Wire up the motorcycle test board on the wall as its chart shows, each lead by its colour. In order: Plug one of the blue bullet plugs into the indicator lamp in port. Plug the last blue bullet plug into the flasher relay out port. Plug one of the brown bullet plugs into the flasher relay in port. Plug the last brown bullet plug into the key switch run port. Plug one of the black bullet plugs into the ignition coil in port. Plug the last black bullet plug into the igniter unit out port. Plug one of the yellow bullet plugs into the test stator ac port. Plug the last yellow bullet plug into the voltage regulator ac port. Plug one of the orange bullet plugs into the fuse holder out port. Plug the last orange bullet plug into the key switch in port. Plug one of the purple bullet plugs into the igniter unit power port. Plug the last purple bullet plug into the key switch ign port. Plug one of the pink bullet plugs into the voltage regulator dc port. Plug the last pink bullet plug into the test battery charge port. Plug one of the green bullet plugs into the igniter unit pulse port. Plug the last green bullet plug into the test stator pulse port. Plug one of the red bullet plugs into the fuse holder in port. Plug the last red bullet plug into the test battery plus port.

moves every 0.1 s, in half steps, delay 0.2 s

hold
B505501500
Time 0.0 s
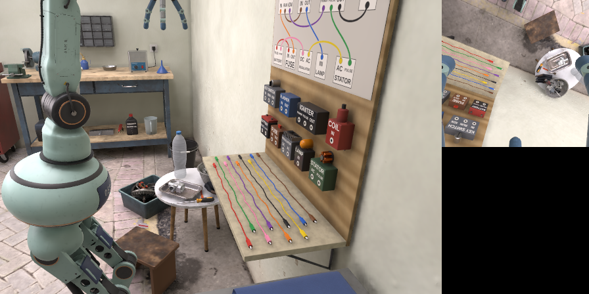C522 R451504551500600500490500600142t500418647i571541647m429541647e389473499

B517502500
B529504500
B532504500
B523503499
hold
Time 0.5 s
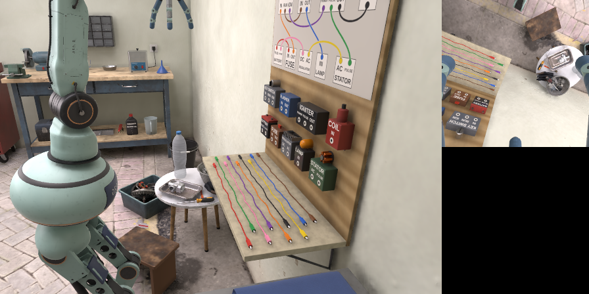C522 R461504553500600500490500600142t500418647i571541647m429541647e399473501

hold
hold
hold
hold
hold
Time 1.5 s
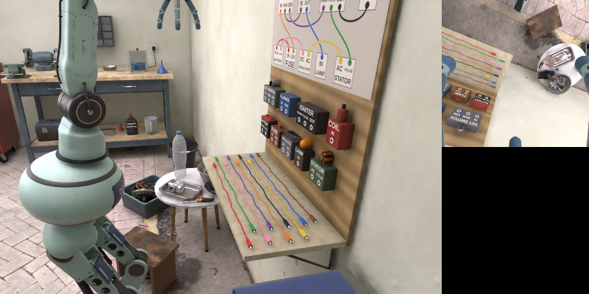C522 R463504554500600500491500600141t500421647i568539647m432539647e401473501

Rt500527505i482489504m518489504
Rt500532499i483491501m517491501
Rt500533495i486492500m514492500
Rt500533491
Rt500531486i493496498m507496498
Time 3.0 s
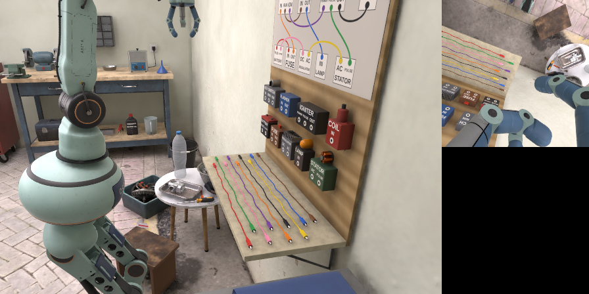C522 R470514545502600493495507600048t500528605i529517646m471517646e400473501

R556570443485504496500t500500496
R556572441483502496500t500500496
R556570441483500496500
R556570443486500498500
R556570443486500498500
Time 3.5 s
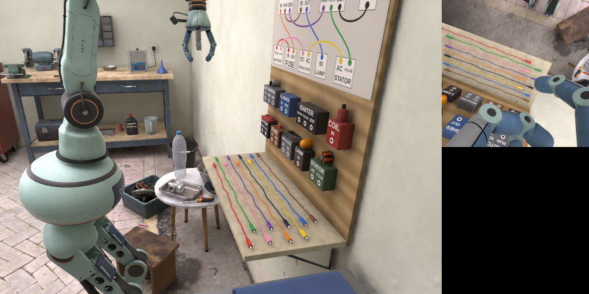C522 R485533529503598479499521598047t500528600i529517646m471517646e405474504

R556570441486498498500t500500501
R554570443486496498500
R556570443486494500500t500500502
R556570443488494500500t500501502
R558570441488492500500t500501502
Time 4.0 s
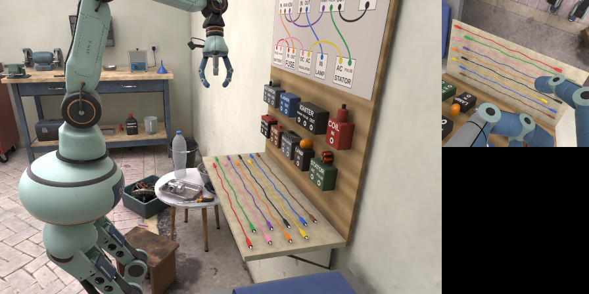C522 R500552513503594467496533594047t500528600i529517646m471517646e417477507

R556568441490490500500
R556570443490490500500
R556570443490490500500
R556572443490490500500
R556570443492488499500
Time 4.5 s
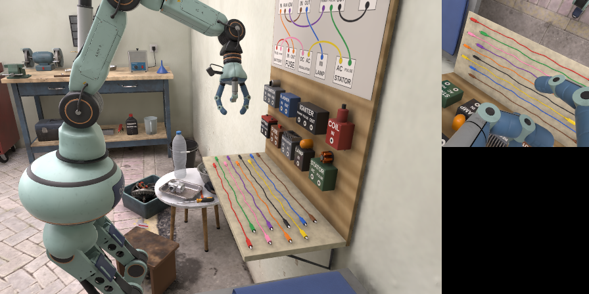C522 R515571496505591459488542590048t500529602i529517646m471517646e432483507

R556568443494488499500
R556570441494486499500
R556570443493486497500
R556570443493486497500
R558572441493484497500
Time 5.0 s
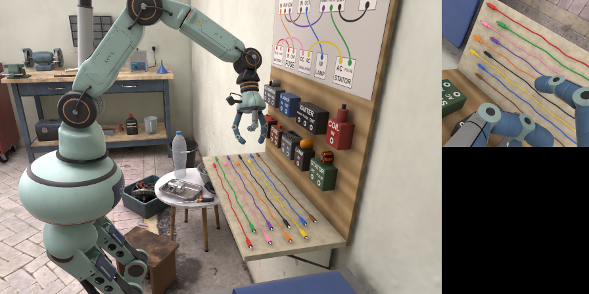C522 R530590480509588454478547586048t500529602i529517646m471517646e448493504

R556570441493484497500
R556570443495484497500
R556570443495484495500
R556570441495484495500
R551562448495484495500
